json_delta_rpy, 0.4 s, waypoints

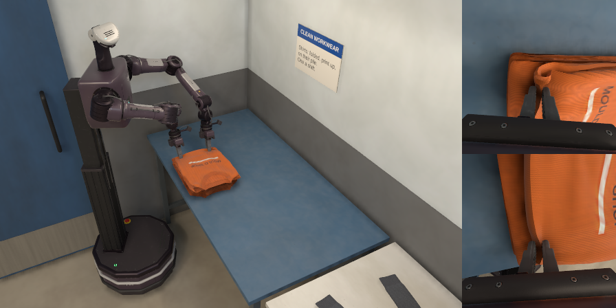R 349 83 880, 15 -19 -97, 43 -87 24, 10. L 511 152 877, 6 -25 -97, 42 -87 25, 9. Base. Camera 627 -1792 2237, 1 81 -58, 100 -2 -1

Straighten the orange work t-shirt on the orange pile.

{"right": {"position": {"x": 2.6, "y": -3.5, "z": -0.3}, "rotation": {"roll": -0.1, "pitch": 0.1, "yaw": 0.0}}, "left": {"position": {"x": 2.2, "y": -2.2, "z": -1.2}, "rotation": {"roll": -4.5, "pitch": -2.0, "yaw": 0.1}, "grip": 0.08}}
